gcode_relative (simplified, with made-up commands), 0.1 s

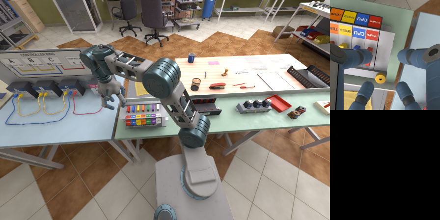R 460 377 238, 0 0 -100, 59 81 0, 59, tips 0 -39 157, 39 0 158, 0 39 157, -39 0 158. Base. Camera 13 156 738, 59 -6 -81, -10 -99 0

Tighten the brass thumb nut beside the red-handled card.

M2
